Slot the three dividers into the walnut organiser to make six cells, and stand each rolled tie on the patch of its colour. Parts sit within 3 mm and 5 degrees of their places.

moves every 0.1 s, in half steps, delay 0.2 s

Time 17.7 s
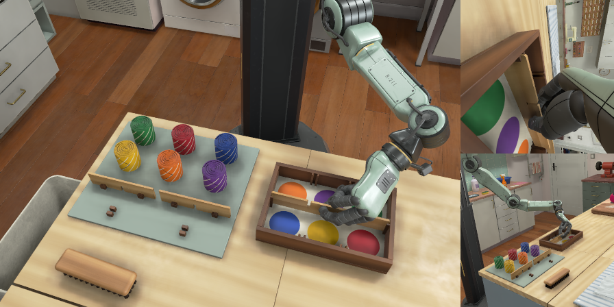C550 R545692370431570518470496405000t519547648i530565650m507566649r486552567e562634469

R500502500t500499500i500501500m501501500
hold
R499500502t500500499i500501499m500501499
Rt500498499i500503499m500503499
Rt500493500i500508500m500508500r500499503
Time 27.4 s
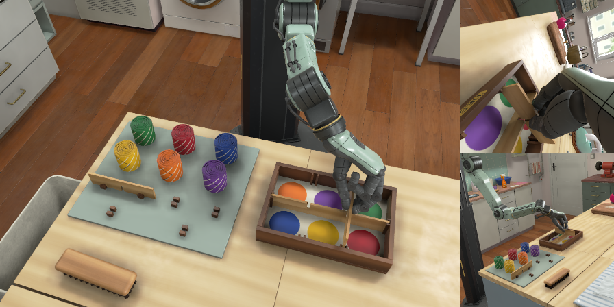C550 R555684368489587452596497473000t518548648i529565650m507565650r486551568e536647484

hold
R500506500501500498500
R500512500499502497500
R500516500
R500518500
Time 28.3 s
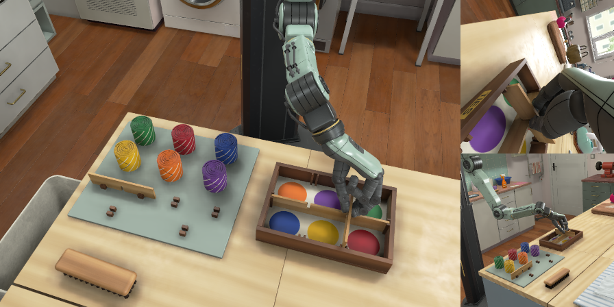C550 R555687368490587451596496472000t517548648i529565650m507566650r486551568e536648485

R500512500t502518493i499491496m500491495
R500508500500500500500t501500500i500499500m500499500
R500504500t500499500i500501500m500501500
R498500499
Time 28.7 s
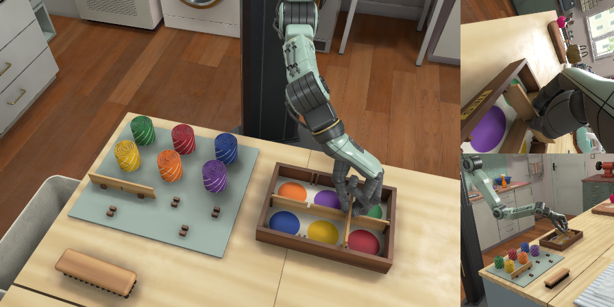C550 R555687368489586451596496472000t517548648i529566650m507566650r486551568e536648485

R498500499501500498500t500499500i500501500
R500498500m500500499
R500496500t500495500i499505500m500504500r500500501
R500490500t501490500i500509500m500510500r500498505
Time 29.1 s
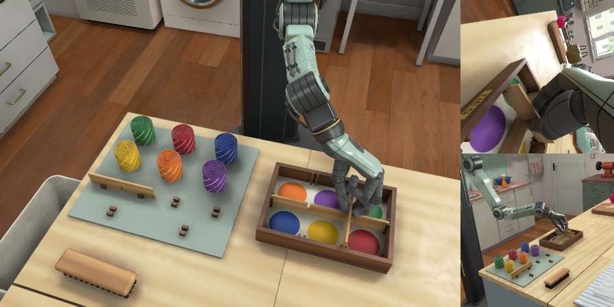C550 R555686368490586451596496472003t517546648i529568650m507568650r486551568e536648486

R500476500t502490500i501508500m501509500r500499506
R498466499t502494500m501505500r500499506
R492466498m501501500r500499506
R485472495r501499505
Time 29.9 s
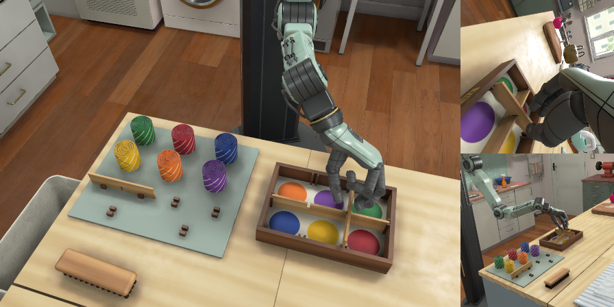C550 R552678367488586451596497471022t519535648i530577650m508577650r487549579e535647483

R499522502
R499526502
R500530500i501500500
R500530500
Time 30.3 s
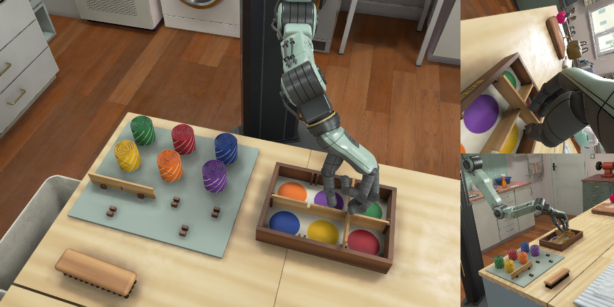C550 R550681367486587452595499470022t519535648i530576650m508577650r486548579e535647483

R503530499
R502530501
R499532502i501503501
R497530501i502505501
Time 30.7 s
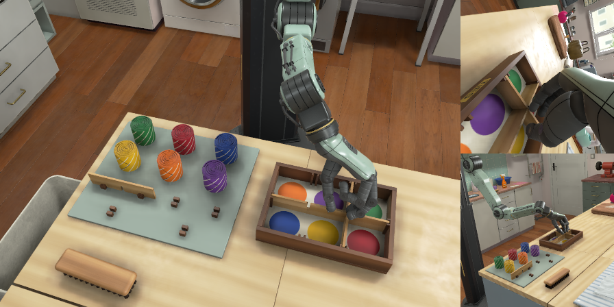C550 R550685367486586451595498470021t519535648i530574649m508577650r486548579e535647484

Ri502506502
Ri502507502
R497526501t500497500i503511503m500503500
R497512501i503512503
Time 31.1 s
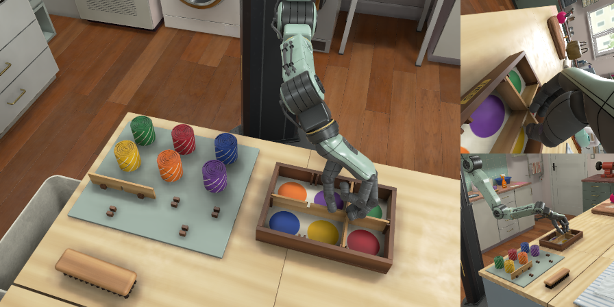C550 R551685367487586451595497470021t519535648i529573648m508577650r486548579e535647484

R497492501i503513503
R493462501502502501500i503511503
R484434501498508499500
R455438510498518499500i499497499
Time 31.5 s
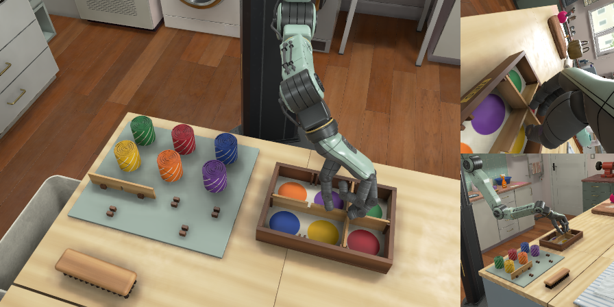C550 R550684367486587452595499469030t519532648i532583651m508580650r486548579e535647484

R426460516498528499500i498493498
R407480518500534500500
R403492518502536501500
R403498518502538501500
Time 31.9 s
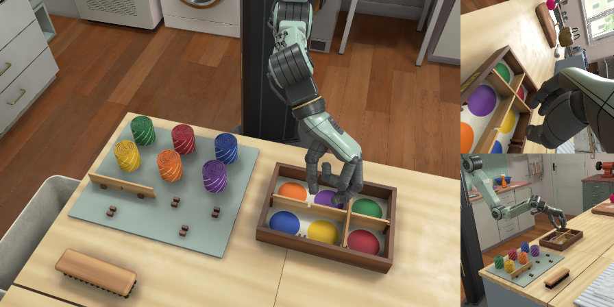C550 R537672369479586454589497454029t519532648i531581650m508580650r486548579e532648486

R401500517499538502500
R400500519501536503500
R400500519502536501500
R401500517502538501500
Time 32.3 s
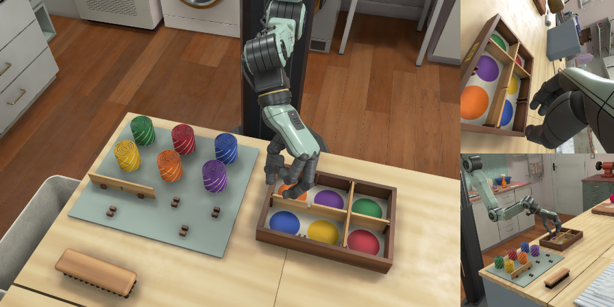C550 R515672374467587462573497431029t519532648i531580650m508580650r486548579e529650491

R401500517501538503500
R401500517501538503500
R401500517499538502500
R401500517500536500500
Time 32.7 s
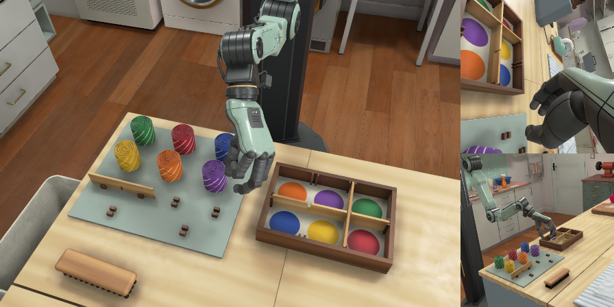C550 R492672378458587474550498413029t519532648i531580650m508580650r486548579e525650493

R401500517502536501500
R399498516501538503500
R399500516501538503500
R399500516502536501500
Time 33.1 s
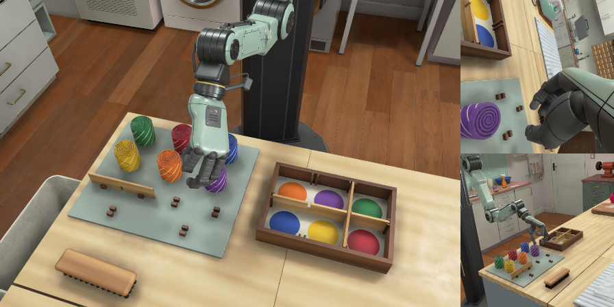C550 R469672383453587487523499403029t519532648i531580650m508580650r486548579e520649492

R401500517502536501500
R402502516501536503500
R406506515501534503500
R416512513499530502500
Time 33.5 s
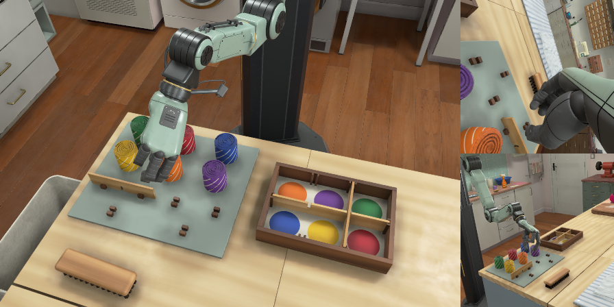C550 R446672388451587502495500400029t519532648i531580650m508580650r486548579e514646488

R428520512499526502500
R452528508502518501500
R474528503502510501500
R493518501
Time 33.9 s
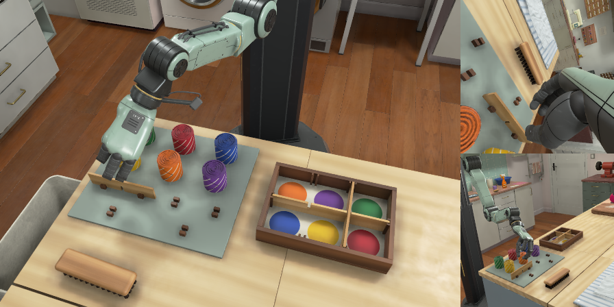C550 R429676391453587513473500404029t519532648i531580650m508580650r486548579e507642484

R500504500499500502500
hold
hold
R501518498
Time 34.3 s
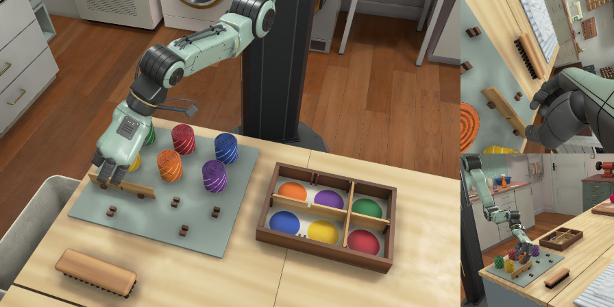C550 R427679392453587515470500404029t519532648i531580650m508580650r486548579e506641484

R501534498i500499500m500498500
R501542498t501504500i500496500m500495500
R501542498i500496500
R503540499t500504500i500496500m500495500
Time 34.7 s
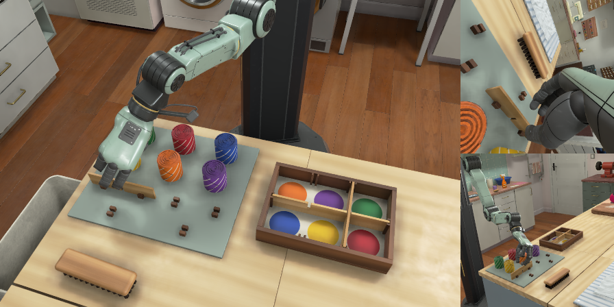C550 R427684391452587515470500404028t519532648i531579650m508579650r486548579e506641484

R502532501t500503500i500495500m500495500
R500518500t500503500m500495500
Rt500503500i500495500m500495500
Rt500504500i500495500m500495500
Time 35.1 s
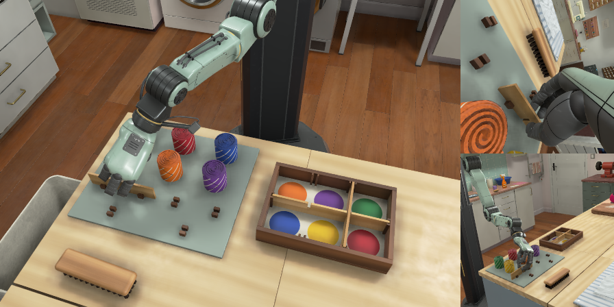C550 R427692391453587515471500404017t520537648i531574650m508572650r486548579e507641484

Rt500504500i500495500m500495500
Rt500504500i500495500m500495500
R500500500499502502500t500504500i500495500m500495500
Rt500504500i500495500
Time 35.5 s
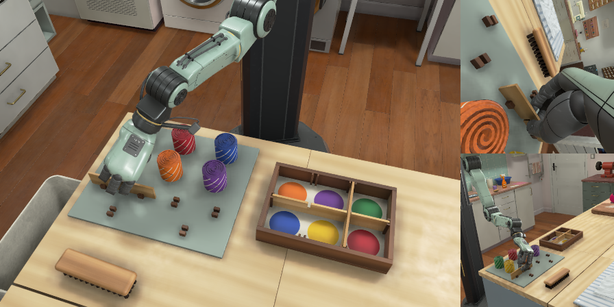C550 R427692391452587515471500404006t520542648i531568650m508566650r486548579e507641484

R502500501500500500500t500506498i499497499m500497498
Rt502520493i498492496m499491495r500501497
R499500502t504532486i496486493m499485491r500500496
Rt504534484i496483492m499483490
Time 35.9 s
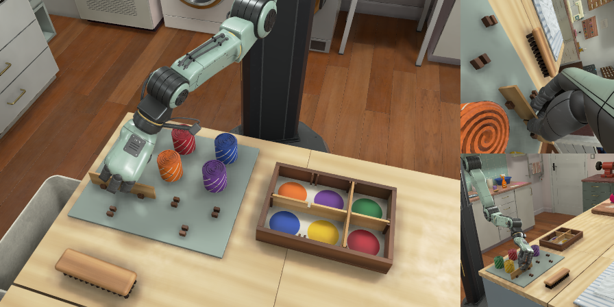C550 R427692391452586515470500405002t520543649i531565650m508564650r486548579e507642484

Rt504534484m498482490r500500497
R500490500i496482492r500500497
R500476500r500500497
R500454500r500501497
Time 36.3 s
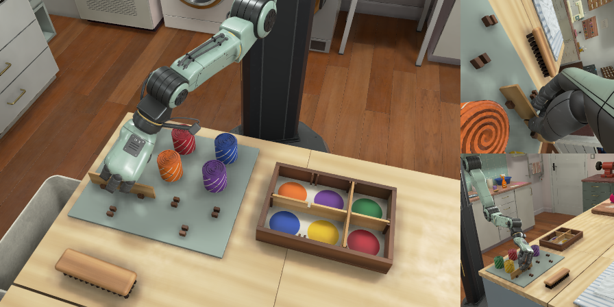C550 R427692391452587515470500405000t519546648i530564649m507563650r486549575e507642484

R502432501r500501497
R513422500500496500500
R534426494500486500500r500501497
R554444493500478500500
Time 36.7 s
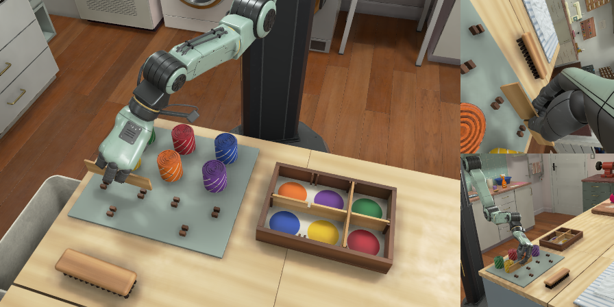C550 R427680391452586514471499404000t519546648i529564650m509563650r486549571e507641484

R573466490500470500500
R585484489500466500500r500502499
R587496490500464500500
R587500490500464500500
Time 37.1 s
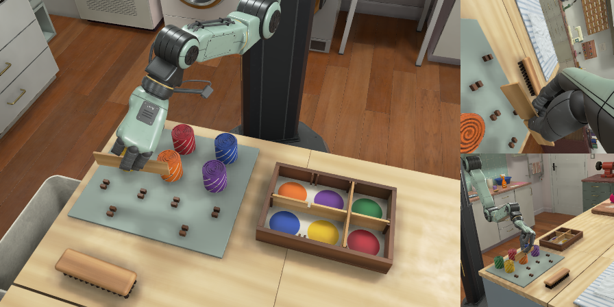C550 R440669389450586504489499401000t519546648i529564650m509563650r486550568e510644486

R587502488500464500500
R587502488500462500500
R587502488500462500500
R587502488500464500500
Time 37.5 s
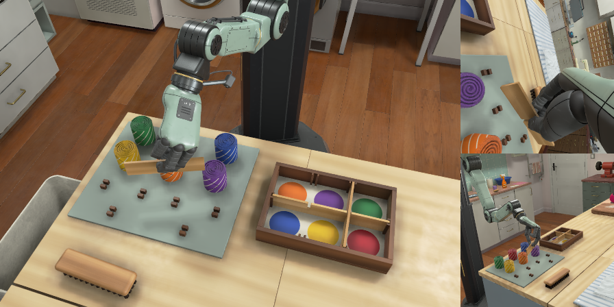C550 R459669386449586490517499401000t519546648i529564650m509563650r486552568e516648491

R587502488500464500500
R587502488500464500500
R586502487500462500500
R586502487501462498500
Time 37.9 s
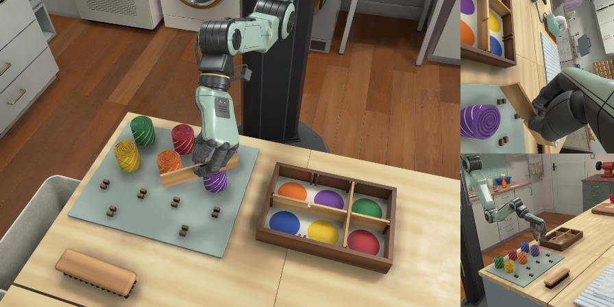C550 R479669383453585476544499410000t519546648i529564650m509563650r486552568e521650494

R586500487501464498500i498482492m498481489
R585500489500464500500
R586502487500462500500
R585502489500462500500i494486493m499481489
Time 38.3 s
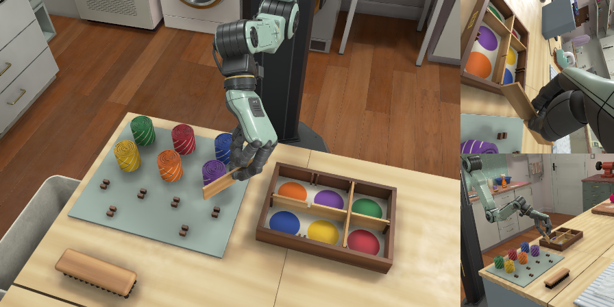C550 R498668380461585464567499426000t520546648i532564650m507563650r486552568e524651494

R583500488500464500500
R581504488501464498500
R577508488499466497500i496483493
R571518490498470499500
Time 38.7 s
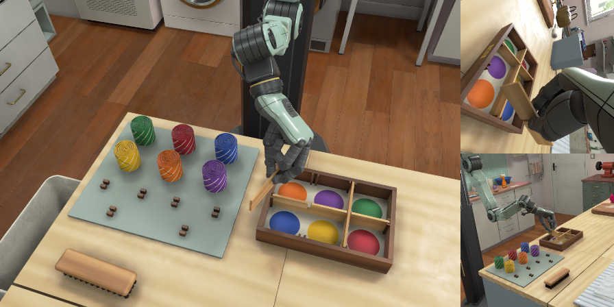C550 R517669377472585455585500447000t520546648i530564650m509563650r486552568e527650492

R562530490500474500500
R544538492500480500500
R523538498500488500500
R509528500
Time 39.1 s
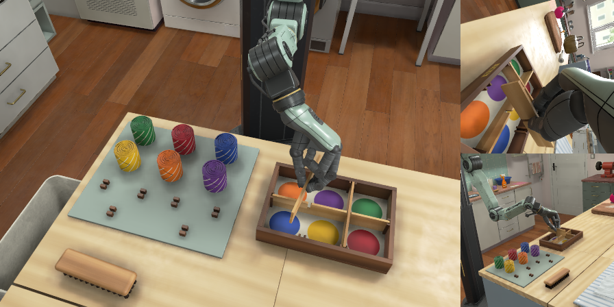C550 R533674374482584449594500467000t520546648i530565650m509563650r486552568e529649489

R502512501
hold
hold
hold
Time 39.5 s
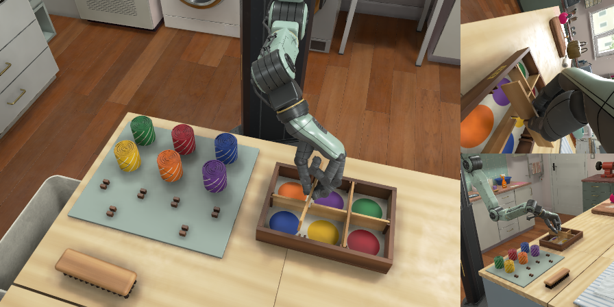C550 R535679374484584449596500470000t520546648i530565650m509563650r486552568e530650490

R498500499500488496500
R496502498501478494500
R495506497500484496500
R498508499
R501510503497500501500
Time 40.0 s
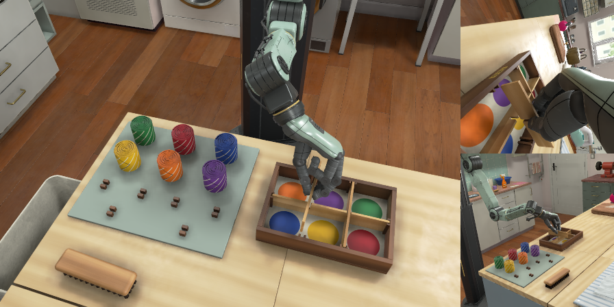C550 R535679374490585448598498478000t520546648i530565650m509563650r486552568e528649488

R502510505
R502508505497500501500
R501504503500500500500
R500504500505500498500
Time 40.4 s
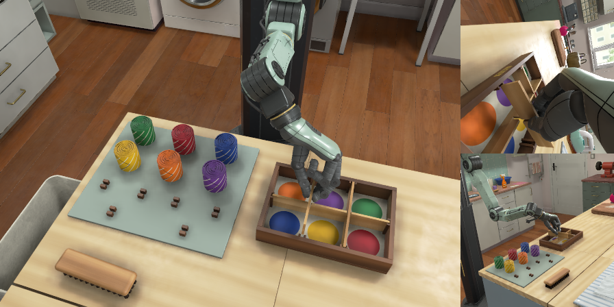C550 R535681375492584447598497481000t520546648i530565650m509563650r486552568e528649488

R499506497511500496500
R499508497
R499508497504500500500
Rt504532485m497480488
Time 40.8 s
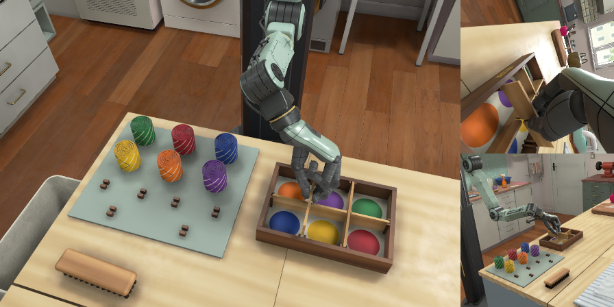C550 R535682375493586449598497481000t520546648i530565650m509563650r486552568e528648487

hold
hold
R500506500m498481489
R501512498
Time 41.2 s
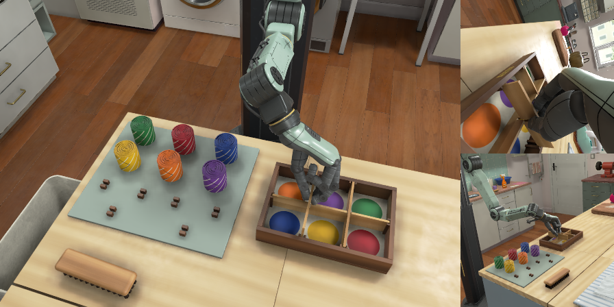C550 R535684374493587451598497481000t520546648i530565650m508563650r486552568e528647486

R500516500
R500518500
R500518500
R500518500
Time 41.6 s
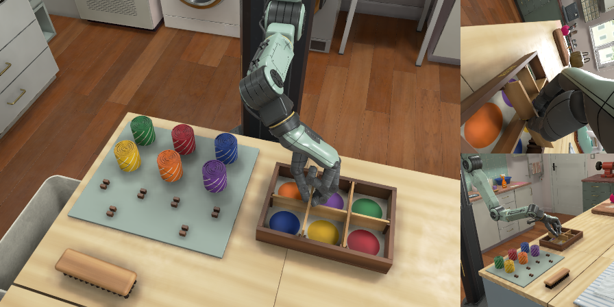C550 R535685374493587451598497481000t520546648i529565650m509563650r486552568e528648486

R500520500
hold
hold
R500514500t501517494i499491497m499490495
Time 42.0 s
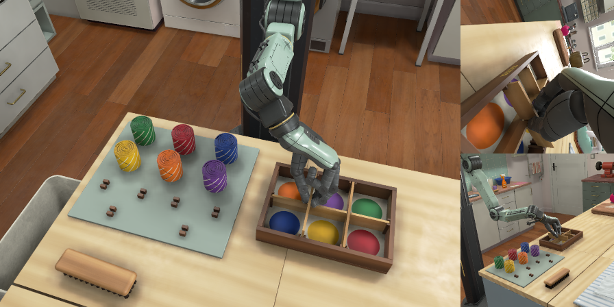C550 R535686374493586450598496481000t520546648i529564650m509563650r486552568e528648486

R500510500500500500500t501500500i500499500m500499500
R500506500t500499500i500501500m500501500
R498500499
Rt500499500i499500499m500500499
R498498499i499501499m500500499
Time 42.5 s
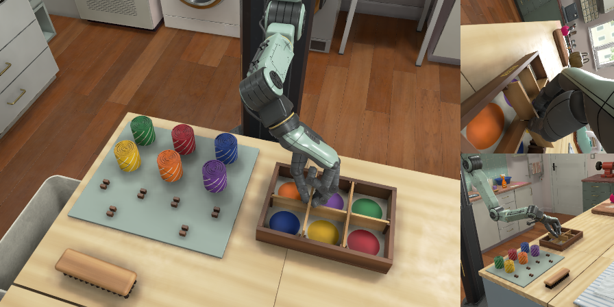C550 R535686374493586450598496481001t519545648i530566651m509564651r486552568e528648487

R500494500t500495500i499505499m500504499r500500501
R501490498t500490500i501510500m500512499r500498505
R500478500t500490501m499513500r500499506
R500468500t500495501m499508501r500499506
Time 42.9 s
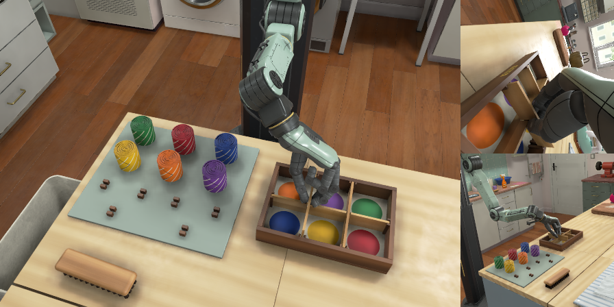C550 R535686374493586450598496481005t519543648i529568649m509566650r486552568e528648487

R494466499i501502500r500499506
R486474498500502500500t500502500m500499500r500498505
R477484493501512503500r500498504
R475496492502522505500
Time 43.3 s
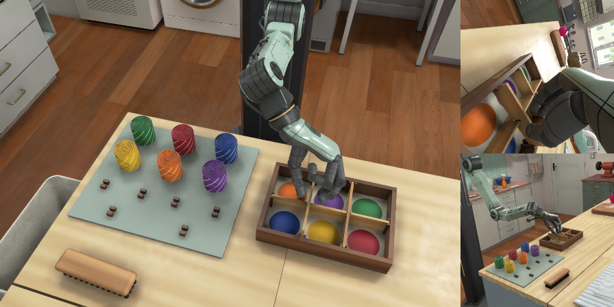C550 R534680374493586450598496481024t519534649i530577650m508578650r486550575e527647486

R486508496502516505500
R498516499
R500522500
R499526502
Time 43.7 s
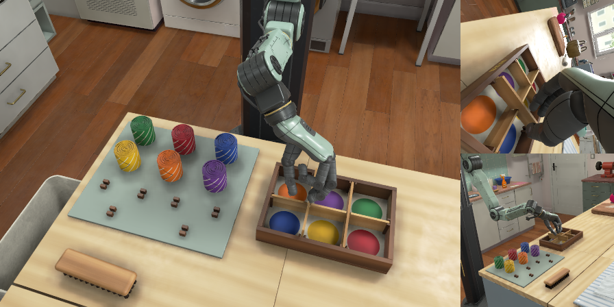C550 R529679373486587452595499470022t519536649i530577650m508577650r486548579e527648486

R499530502
R500532500
R503532499
R502528501i501500501
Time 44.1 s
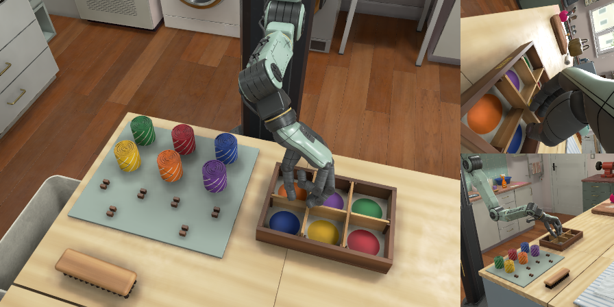C550 R529684373485587452595500470022t519536649i530577650m508577650r486548579e528648487

R501530503
Ri502503502
Ri503505502
Ri503506502
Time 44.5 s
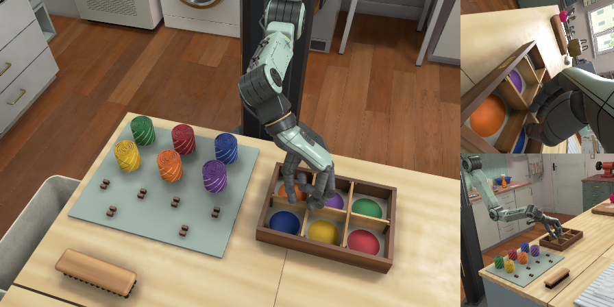C550 R530686373486586451595498470020t519536649i529573649m508577650r486548579e528648488

R497526501i503507502
R497514501i504508502
R497498501503500504500
R502472501502500501500i504507502
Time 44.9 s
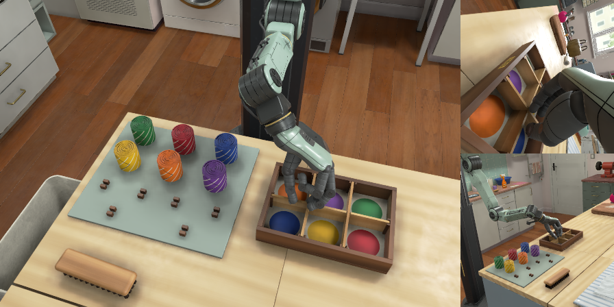C550 R530686373487586451595498470020t519536649i529573649m508577650r486548579e528648488

R504448500498500499500
R503444499i499500500
R502460501i497497499
R500480500i497496499
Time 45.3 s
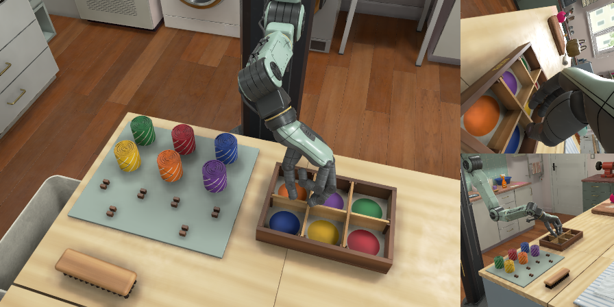C550 R530680373487586451595498470024t519536649i534581651m508577650r486548579e527648487

hold
hold
hold
hold
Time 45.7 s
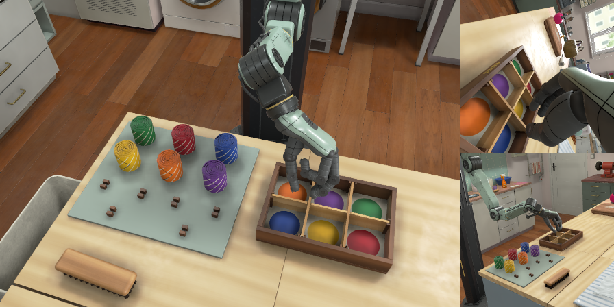C550 R530674373486586451595498470022t519536649i531577650m508577650r486548579e527648486

Rt500495501i500507501m500496497
Rt500480503i497523503m498482483
Rt500466502i493536501m499476462
Rt501462499i491537497m500484453
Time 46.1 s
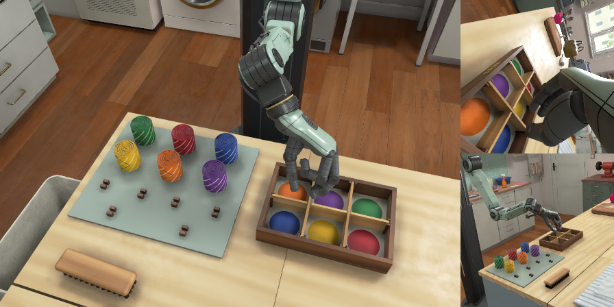C550 R530674373486586451595498470023t519535649i531578651m508576649r486548579e527648486

Rt500470496i493526495m501496462
Rt500483496i495513496m501500480
Rm501499491
Ri499501500
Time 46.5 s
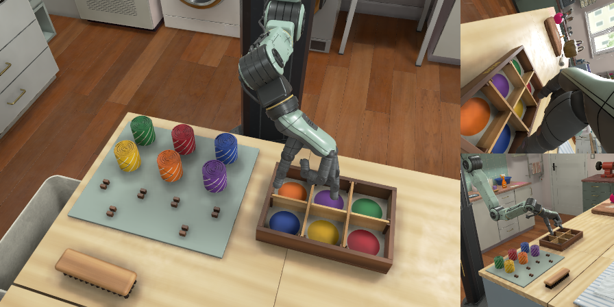C550 R530674373486586451595498470074t520494650i522621650m507553599r486548579e527648486

hold
hold
hold
hold
hold
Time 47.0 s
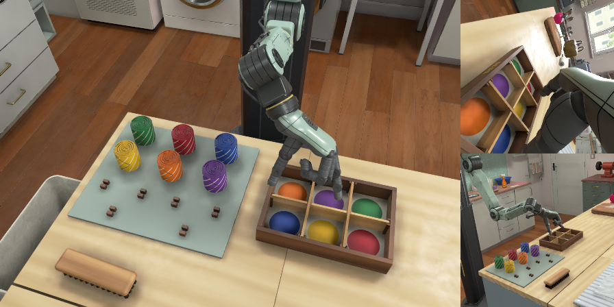C550 R530674373486586451595498470083t519487647i520625648m508552590r486548579e527648486

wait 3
R494488504498504499500t500506502i500493502
R483478508497508501500t500510502i500490502
R465478519496516505500t500512501i500488501
R450484527495524506500t500511500i500489500
R441490532495530506500t500509499i500490499
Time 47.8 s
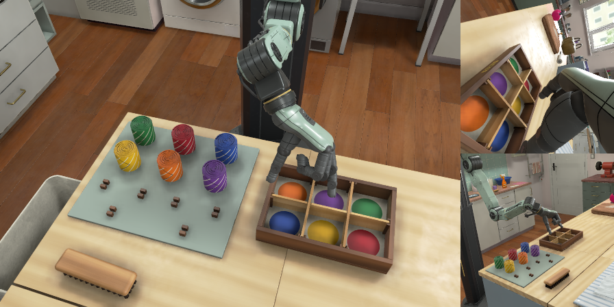C550 R527671374484585450594498465071t519495649i520617650m508552590r486548579e527648487

R436496532494534508500t500509500i500495500
R434500533492534507500t500504500i500495500
R432502532492534507500t500505500i500496500
R432502532494534508500t500502500i500495500m500500499
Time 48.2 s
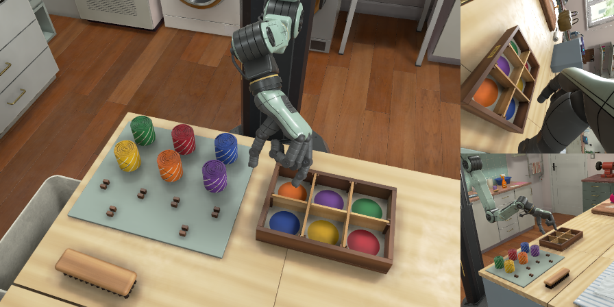C550 R513669381468582452583500444053t519507649i520606650m508552590r486548579e528652496

R434500533493534510500t501516500i501484500m500500497r500500498
R436504532493532510500t500501500i500499500m499500500r500500501
R437508530494532508500t500499500r500500501
R441512527494530508500i499508500
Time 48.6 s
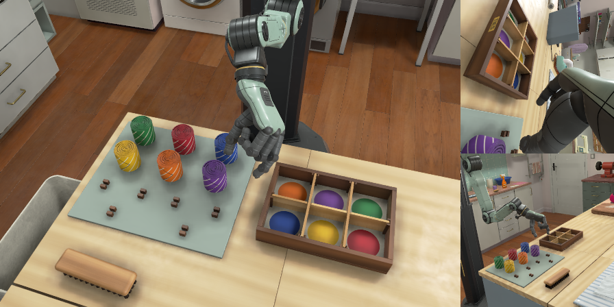C550 R497669389452577458566501425039t520516649i520594650m508552588r486548578e529655506

R449520523495526506500
R466526515496518505500
R480528508498510504500
R491518505
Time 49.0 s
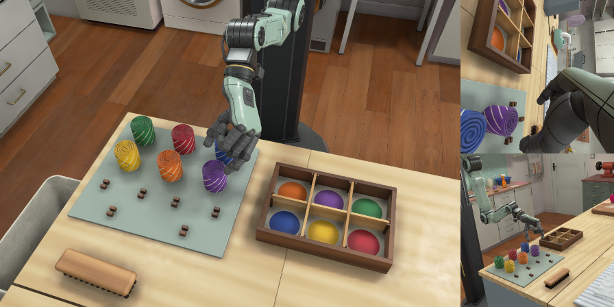C550 R484673395440573466549500413047t520511649i520601650m507552590r486548580e531657513

R499506502
hold
hold
R501512498
R501526498t500502500i500499500
